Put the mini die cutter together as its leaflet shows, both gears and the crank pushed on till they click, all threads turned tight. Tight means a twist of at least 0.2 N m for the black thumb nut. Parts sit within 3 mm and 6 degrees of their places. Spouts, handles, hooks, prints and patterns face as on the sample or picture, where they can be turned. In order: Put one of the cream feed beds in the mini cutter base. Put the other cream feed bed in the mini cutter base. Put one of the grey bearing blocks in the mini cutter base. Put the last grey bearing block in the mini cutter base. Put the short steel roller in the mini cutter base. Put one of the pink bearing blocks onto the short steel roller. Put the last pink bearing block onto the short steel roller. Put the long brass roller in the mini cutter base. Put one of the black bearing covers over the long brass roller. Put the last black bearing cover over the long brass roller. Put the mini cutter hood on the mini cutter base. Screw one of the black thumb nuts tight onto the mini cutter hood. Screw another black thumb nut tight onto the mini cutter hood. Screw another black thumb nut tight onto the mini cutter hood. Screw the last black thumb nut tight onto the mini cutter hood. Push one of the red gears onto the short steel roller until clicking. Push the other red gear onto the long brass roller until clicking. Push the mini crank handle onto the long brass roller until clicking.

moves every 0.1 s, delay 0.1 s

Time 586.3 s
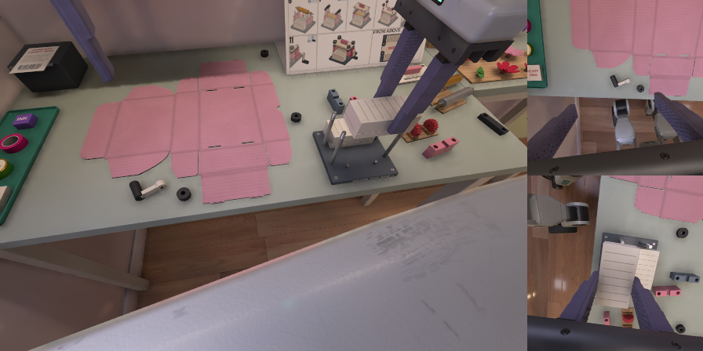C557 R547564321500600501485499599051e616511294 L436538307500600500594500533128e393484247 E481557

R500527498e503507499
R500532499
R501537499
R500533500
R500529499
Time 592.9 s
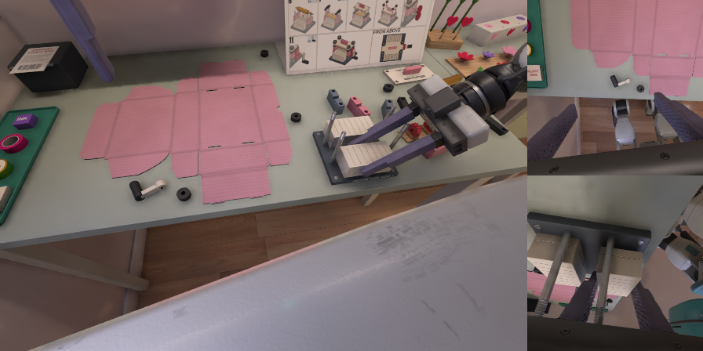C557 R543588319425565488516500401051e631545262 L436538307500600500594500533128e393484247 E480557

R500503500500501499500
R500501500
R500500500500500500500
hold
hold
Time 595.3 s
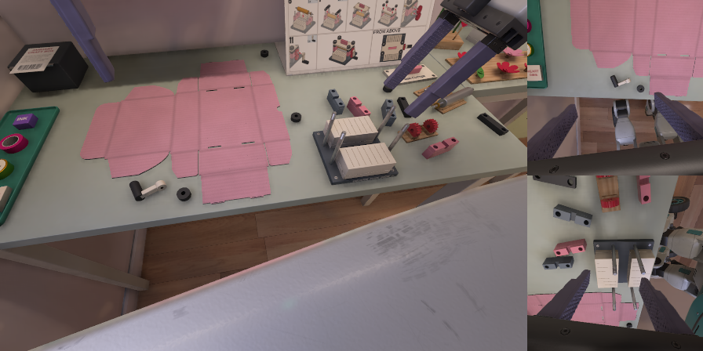C557 R562568341463592489501489401082e624527286 L436538307500600500594500533128e393484247 E480557

R526542539506509476500
R517534530506507482500
R509524519505504489500
R504513509
hold
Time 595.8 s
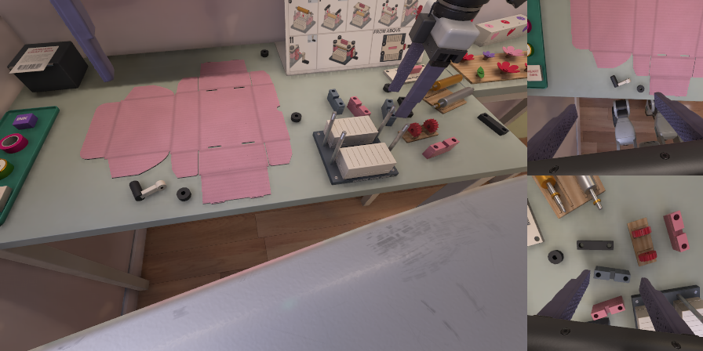C557 R574586359499600499484499401082e617522297 L436538307500600500594500533128e393484247 E481557

hold
hold
R501508499500500499500
R501516499
R501518500
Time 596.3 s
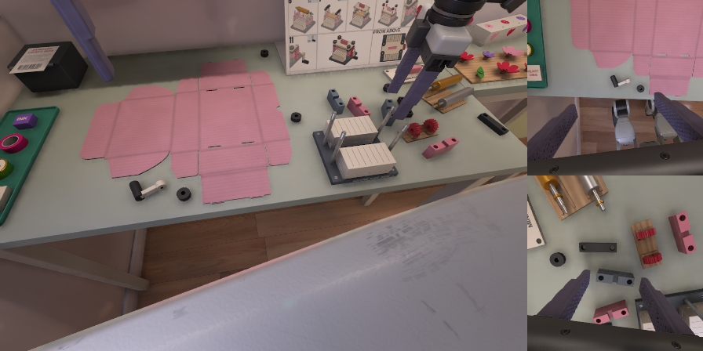C557 R575588359500600500484500401082e617522297 L436538307500600500594500533128e393484247 E480557

R500515500
R500509500
hold
hold
R500499500500500500460
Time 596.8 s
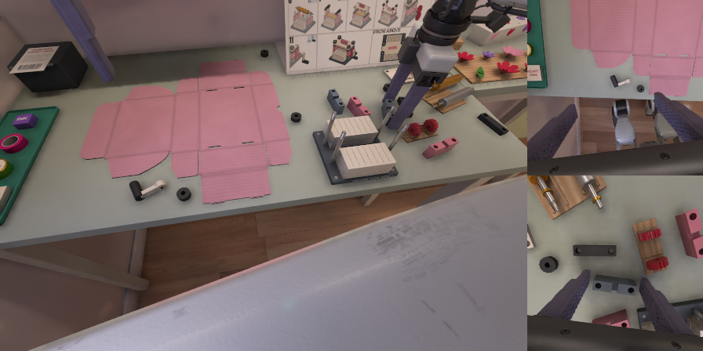C557 R575594359500600500484500401082e617524297 L436538307500600500594500533128e393484247 E480557

R500499500500500500460
R500500500500500500460
R500500500500500500460
R500500500500500500490
R500500500500500500490
R500500500500500500490
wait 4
R499489500
R499476498
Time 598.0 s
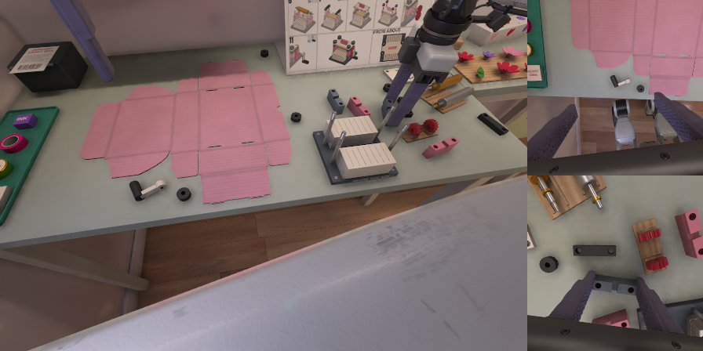C557 R575594359500600500484500401065e617524297 L436538307500600500594500533128e393484247 E480557

R499461490500498500500
R498451480500496500500
R492450469499492500500
R485455461499487500500e505491490
R478469457499484500500
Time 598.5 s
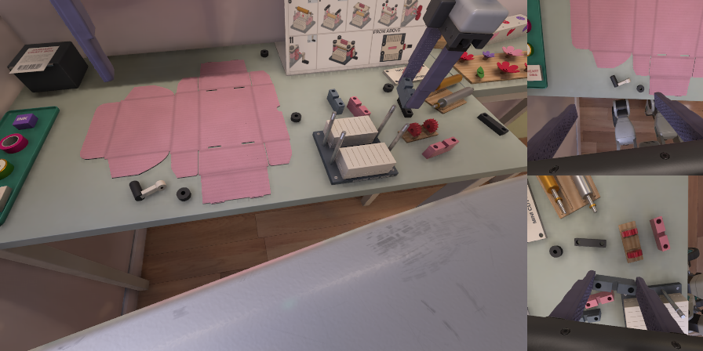C557 R573573351500600501490501400065e619521294 L436538307500600500594500533128e393484247 E480557

R474483458499484500500
R478496469499487500500
R485504481499492500500
R493508491499496501500
R498508497
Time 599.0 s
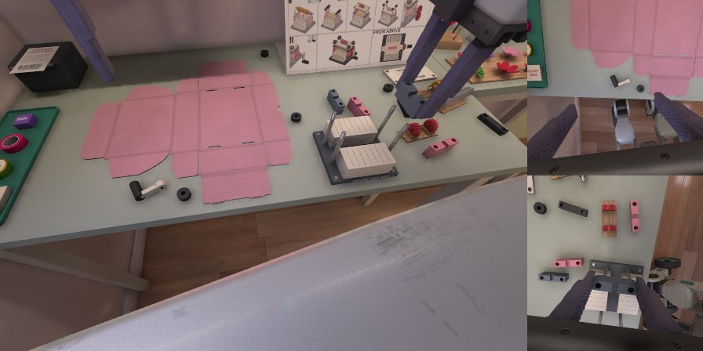C557 R562565333501600501514501401065e620520291 L436538307500600500594500533128e393484247 E481557

R500505500
R500502500
hold
hold
R500502500
R500503501499500499500
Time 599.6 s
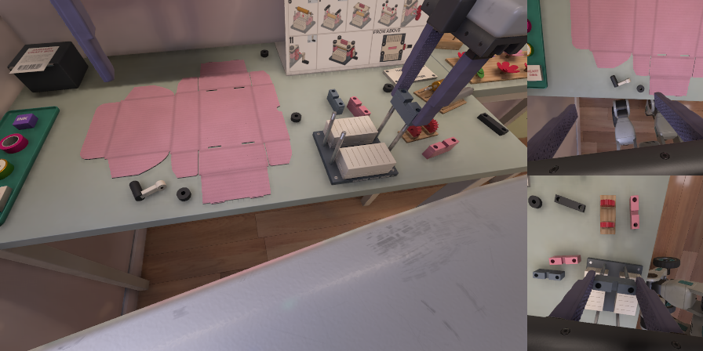C557 R562567332500600500516500401065e621521291 L436538307500600500594500533128e393484247 E480557

R500505501499500500500
R500507500
R500508500499500501500
R500507501498500501500
R500507501498500501500
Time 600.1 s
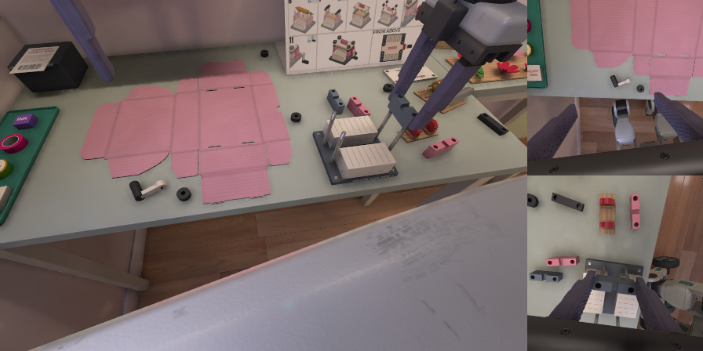C557 R562570332499600499516499401065e621522291 L436538307500600500594500533128e393484247 E480557

R500507501
R500505501
hold
hold
hold
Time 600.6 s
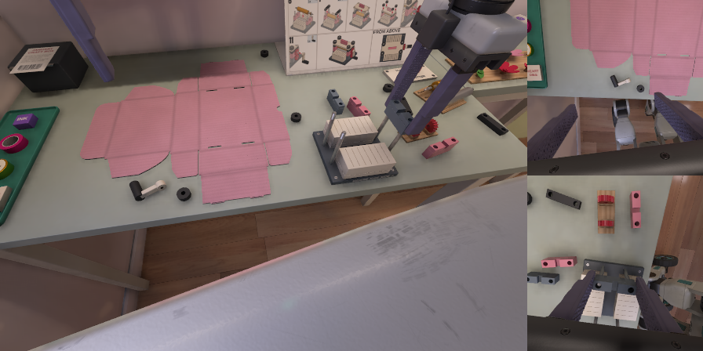C557 R562573332498600497516497401065e621522291 L436538307500600500594500533128e393484247 E481557

R500510500502500499500
R499521500503500498500
R499531500
R500535500
R500531500
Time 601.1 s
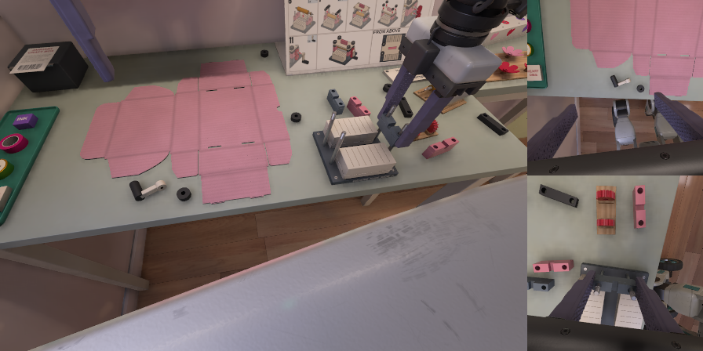C557 R561583332500600499516499401065e622525290 L436538307500600500594500533128e393484247 E481557

R500522500
R500511500
hold
R500501500
hold
R500501500500500500510
R500501500500500500508
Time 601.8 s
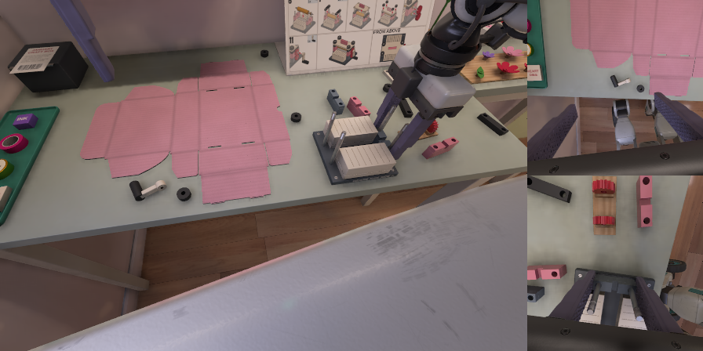C557 R561591332500600500516500401065e623527289 L436538307500600500594500533128e393484247 E481557

hold
hold
hold
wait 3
R500490500
R500479500
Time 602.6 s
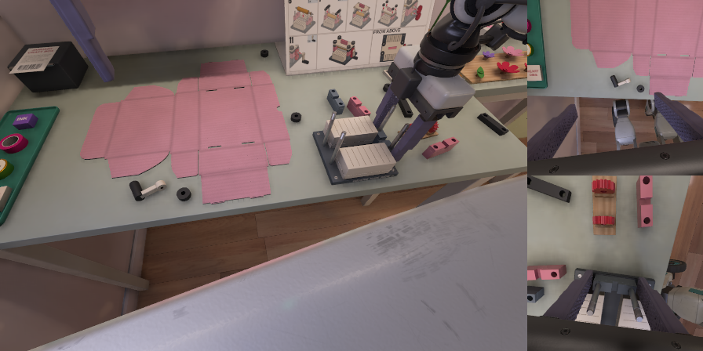C557 R561592332500600500516500401073e623527289 L436538307500600500594500533128e393484247 E480557

R500468500
R500462500
R500459500e496487504
R498461502500500500509e494482505
R490471514e487480514
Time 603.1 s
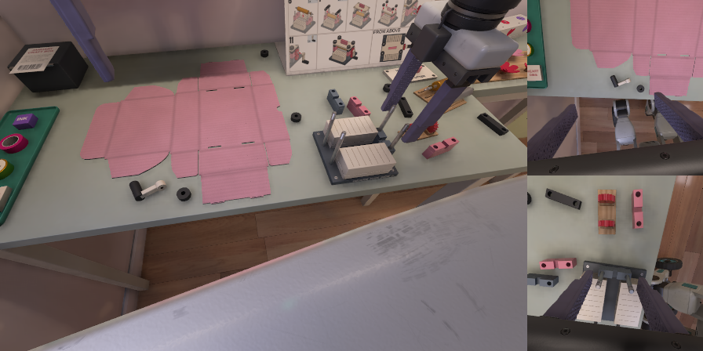C557 R561574332500600500516500401073e622523290 L436538307500600500594500533128e393484247 E480557

R481483528499500500500e478478524
R474498540e471479530
R471511546500499500500e467482531
R474524547500498500500
R479532546501498501500
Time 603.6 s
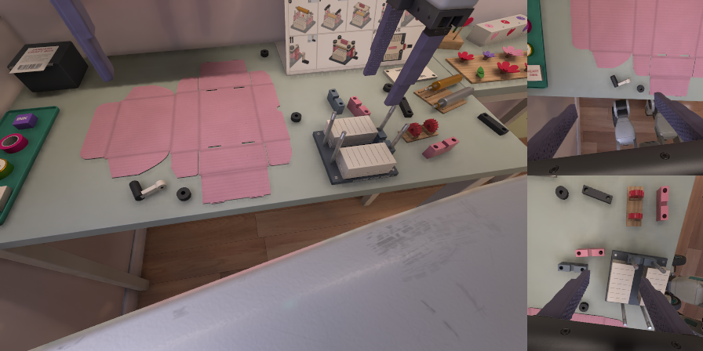C557 R551567348500600498516498401082e609512303 L436538307500600500594500533128e393484247 E481557

R484536541502498501500
R488534534502498500500
R492527523502498500500
R496520512
R499511505
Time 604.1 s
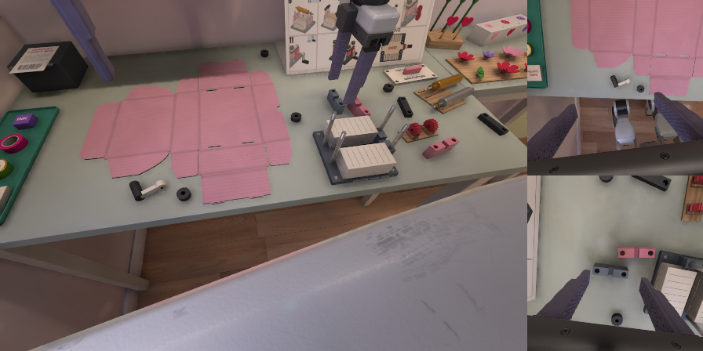C557 R542584368500600499520499402082e595514315 L436538307500600500594500533128e393484247 E480557

hold
hold
hold
R501508500
R501516499
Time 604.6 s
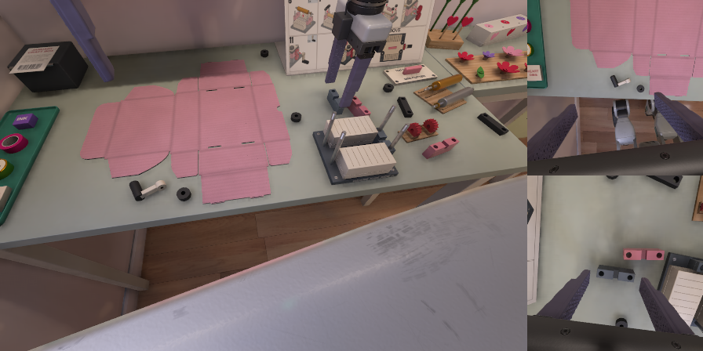C557 R542587369500600500520500402082e595515316 L436538307500600500594500533128e393484247 E481557

R501518499
R500514500
R500509500
hold
R500500500
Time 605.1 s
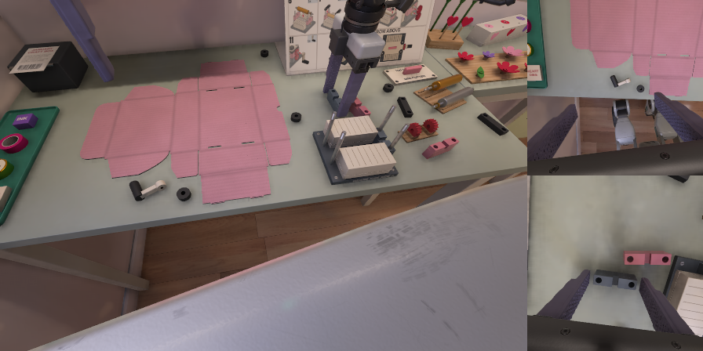C557 R542594369500600500520500402082e595518316 L436538307500600500594500533128e393484247 E480557

R500499500500500499460
R500499500500500499460
R500500500500500500460
R500500500500500500460
R500500500500500500490
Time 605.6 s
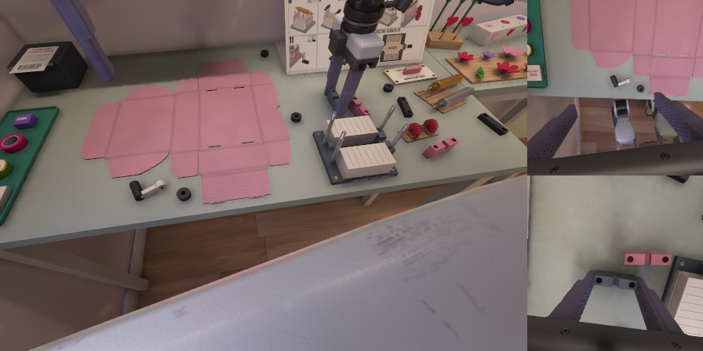C557 R542594369500600500520500402065e595518316 L436538307500600500594500533128e393484247 E481557

R500500500500500500490
R500500500500500500490
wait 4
R499490500
R499479497
R495468486e505485493
R492462474500501501500e509482489
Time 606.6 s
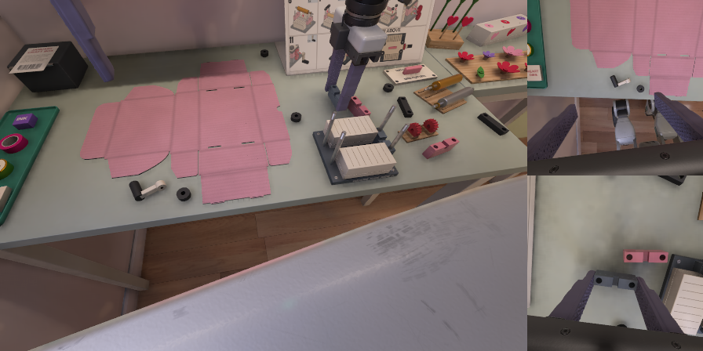C557 R542590369500600500520500402065e595517316 L436538307500600500594500533128e393484247 E480557

R489458465500502501500
R487458459499502501500
R486460455499502500500
R486464453499502500500
R486475450
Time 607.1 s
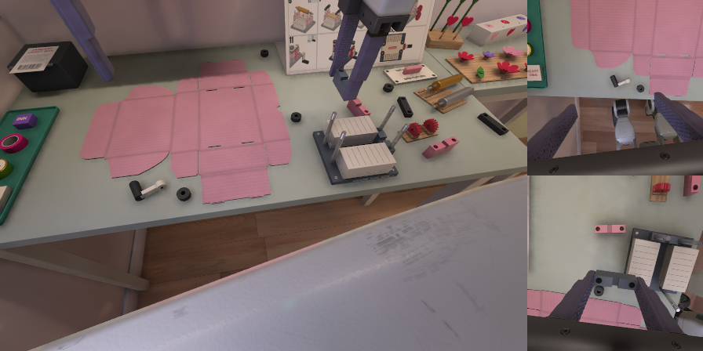C557 R536568349499600501517501402065e600508309 L436538307500600500594500533128e393484247 E481557

R488489450498501499500
R492505462
R496515478
R498516490
R499510497
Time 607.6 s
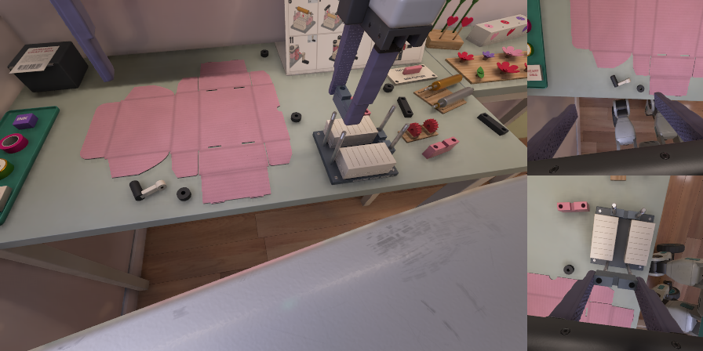C557 R531564328500600500516500401065e602505306 L436538307500600500594500533128e393484247 E481557

R499505500
hold
hold
hold
R501500500
R501502500500501500500e501497498
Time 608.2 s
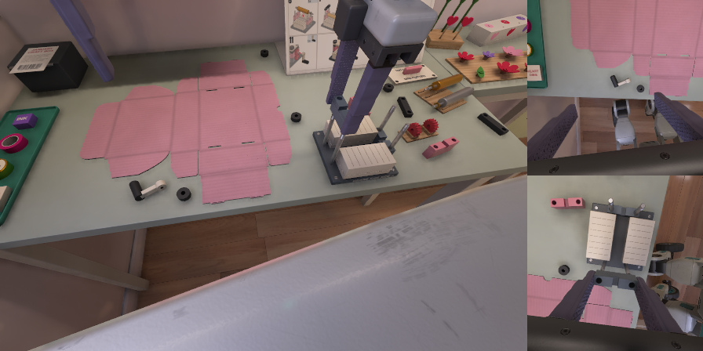C557 R530567327500600500516500401065e602506307 L436538307500600500594500533128e393484247 E480557

R500505500
R500506500
R500507501499500501500
R501507501498500502500
R501508501
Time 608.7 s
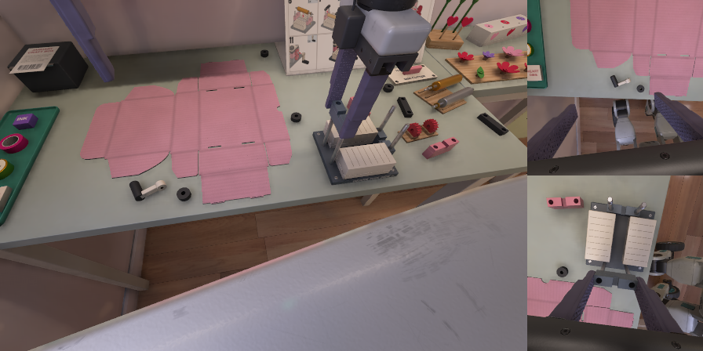C557 R531570328499600499515499401065e603507306 L436538307500600500594500533128e393484247 E481557

R501508500
hold
R501502501
hold
hold
R501511500501500499500
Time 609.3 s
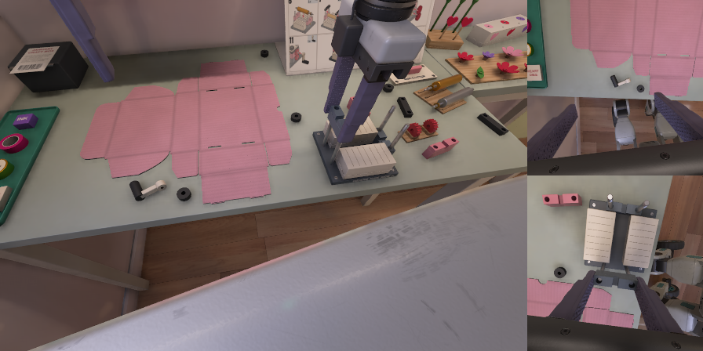C557 R530573328498600498515498401065e604508307 L436538307500600500594500533128e393484247 E480557

R500522499502500498500
R500531499502500498500
R500535500
R500531500
R500523500
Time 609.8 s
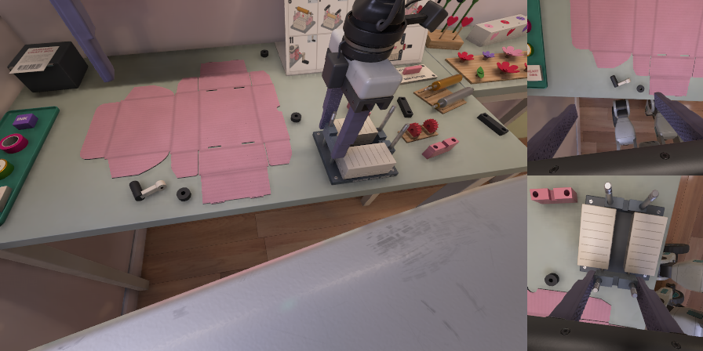C557 R530585327500600500515500401065e603512309 L436538307500600500594500533128e393484247 E481557

R500512500
hold
hold
R500500500500500500510
R500500500500500500508
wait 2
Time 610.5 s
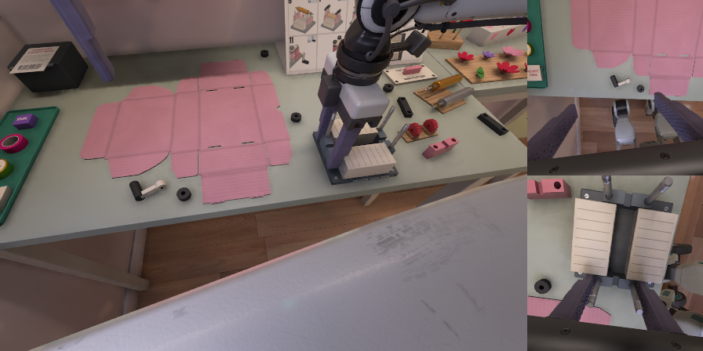C557 R530591327500600500515500401065e603514309 L436538307500600500594500533128e393484247 E481557

hold
hold
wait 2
R500489500
R500477500e500489496
R500466501
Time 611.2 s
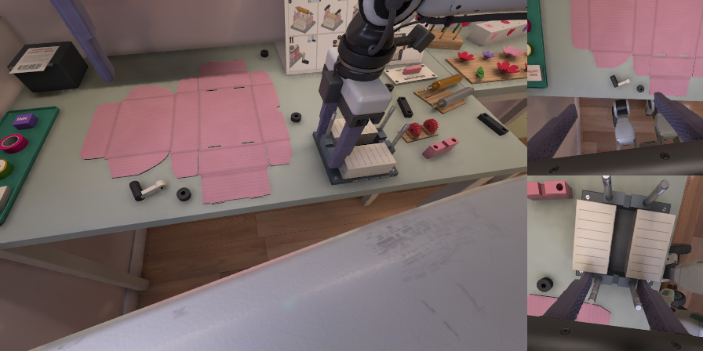C557 R530588327500600500515500401073e603514309 L436538307500600500594500533128e393484247 E481557

R500460500
R500462500
R502468501500501500536
R511480503499504500500
R522490507498508500500
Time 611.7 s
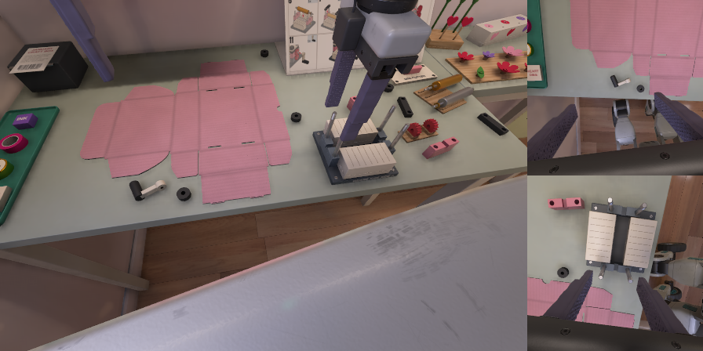C557 R531569328500600500514501401073e603507307 L436538307500600500594500533128e393484247 E480557

R536494514498513499500
R548494519498517499500
R555495522498520499500e524515479
R558498524498521499500e520514481
R558503527499522498500
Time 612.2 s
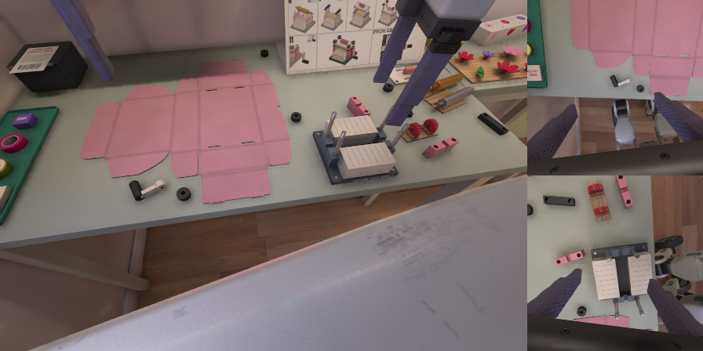C557 R555565337499600496484496401109e614513298 L436538307500600500594500533128e393484247 E480557

R557508529500523498500
R555513531501523498500
R554517533502522498500
R554520533502522498500
R553521533502522498500
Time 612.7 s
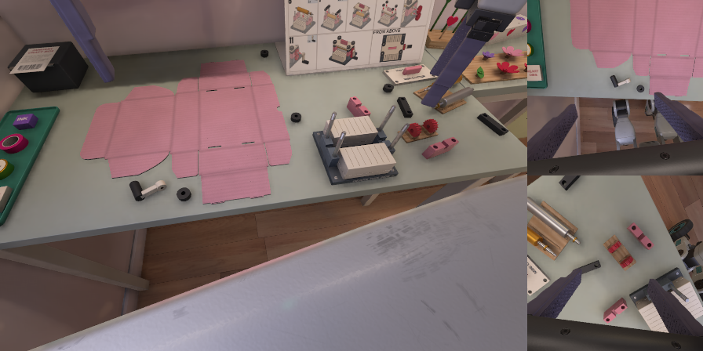C557 R586572353499600496445496417109e621522291 L436538307500600500594500533128e393484247 E481557

R553522532502522498500
R552521531503522498500e496498506
R549520529503520499500e493495511
R543517526502517499500
R531514519501512498500
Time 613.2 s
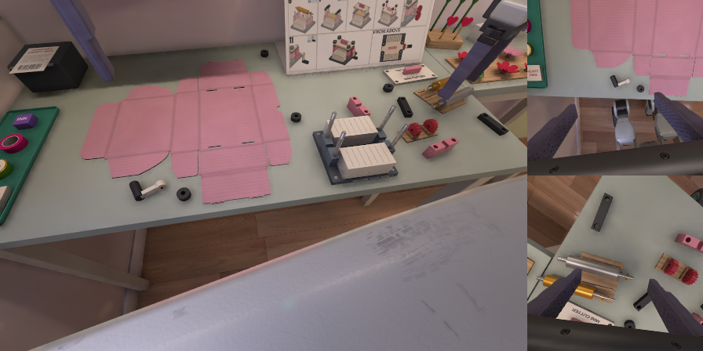C557 R613583369499600499417498445109e619522294 L436538307500600500594500533128e393484247 E481557

R519511512501507498500
R509506506502504499500
hold
hold
hold
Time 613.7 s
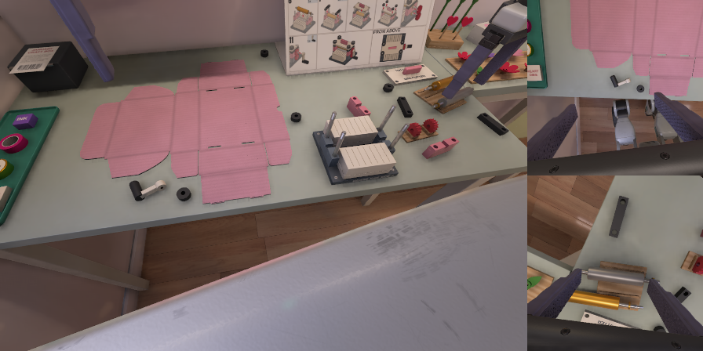C557 R621586373500600500411500454109e616522298 L436538307500600500594500533128e393484247 E480557

R499509501
R498516501500499499500
R499512500
R499504500
hold
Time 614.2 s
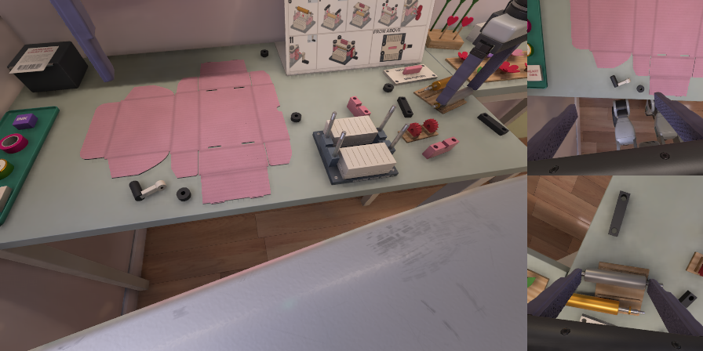C557 R620591373501600500412501453109e616523298 L436538307500600500594500533128e393484247 E480557

R500500500500500500460
R500500500500500500460
R500500500500500500460
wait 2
R500500500500500500460
R500500500500500500490
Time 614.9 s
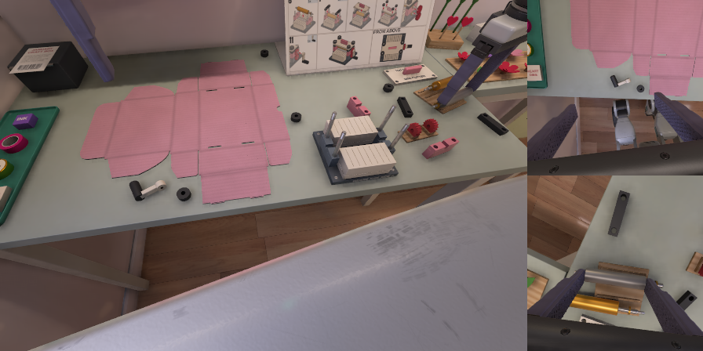C557 R620591373501600500412501453099e616523298 L436538307500600500594500533128e393484247 E480557

R500500500500500500490
R500500500500500500490
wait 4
R500489500
R497479499500497500500
R485471493500485500500
R473468485500473500500
R466472480500465500500
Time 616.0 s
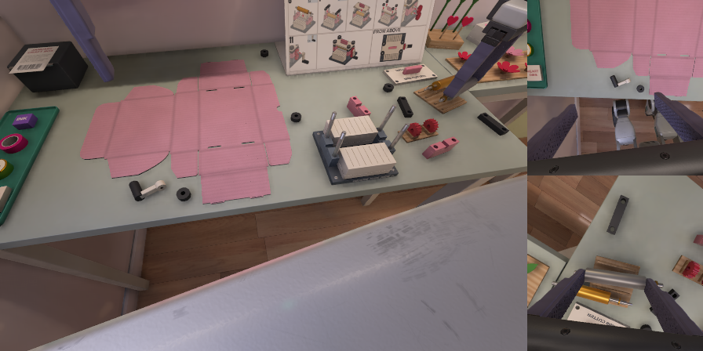C557 R616582371501600500420501440099e617522296 L436538307500600500594500533128e393484247 E480557

R463479477499460501500
R461484477499459501500
R461485477499459501500
R462485477499459500500e502497496
R462485478499459500500e500494498
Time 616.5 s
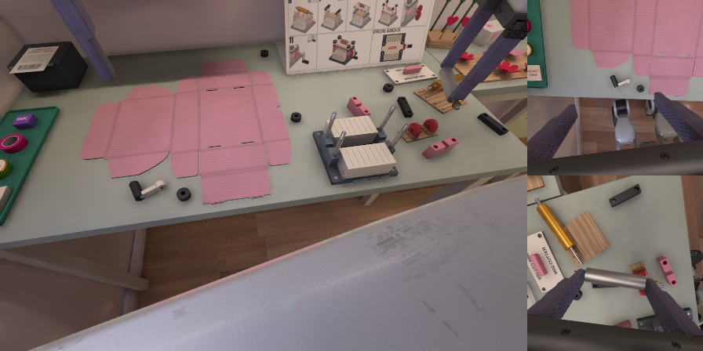C557 R595572359501600500483501401099e621523291 L436538307500600500594500533128e393484247 E481557

R462486478499459501500e499495500
R462486478499459501500e498495502
R463486479500459500500e496494505
R463487479500459500500e495491505
R462488478499459501500
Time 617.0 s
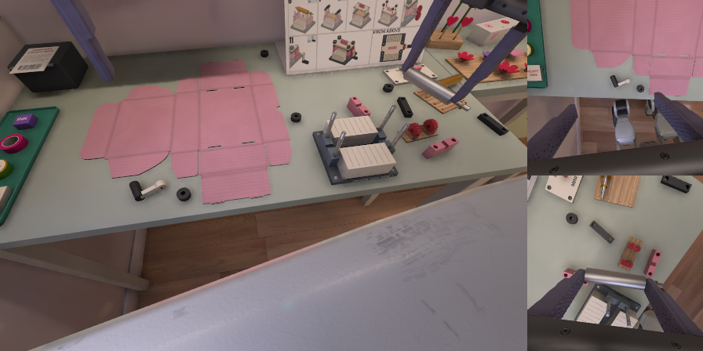C557 R575565347501600501558500419099e621520291 L436538307500600500594500533128e393484247 E480557

R462489478499459501500
R462491478499459500500
R462494478499460500500
R464498478499462501500
R468505480499466501500e490489508
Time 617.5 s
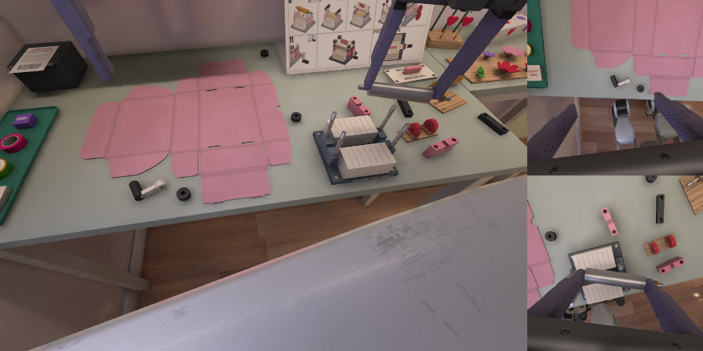C557 R554560335501600500599499484099e616514296 L436538307500600500594500533128e393484247 E480557

R477515487500476501500
R487524493500487501500
R495529497500495501500
R499529500500499500500
R500527500
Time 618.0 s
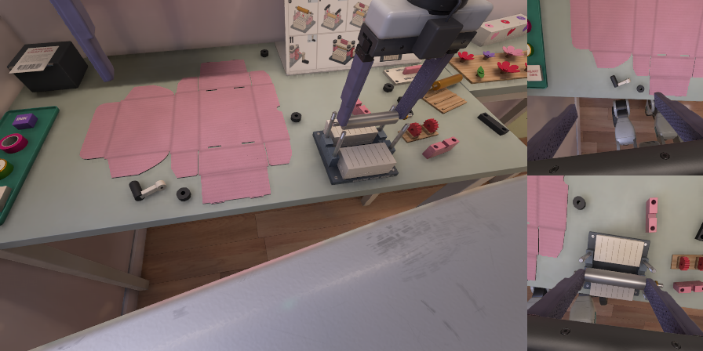C557 R545572329500600500599500516099e613514299 L436538307500600500594500533128e393484247 E480557

R500525500
R501517500
R501509500
hold
R500500500
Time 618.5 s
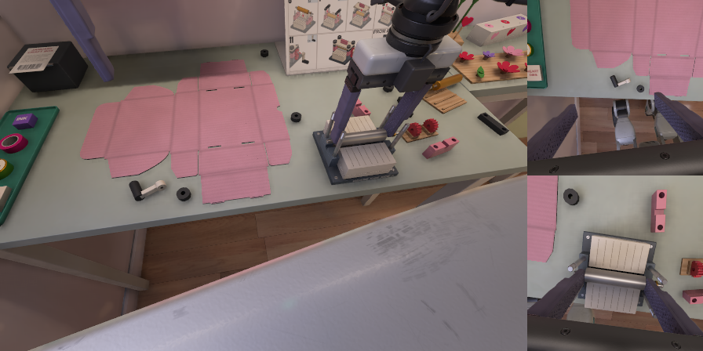C557 R546582330500600500599500516099e614518299 L436538307500600500594500533128e393484247 E480557

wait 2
R500500499
R500501499500499500500
R500503499
R500506500
R500507500
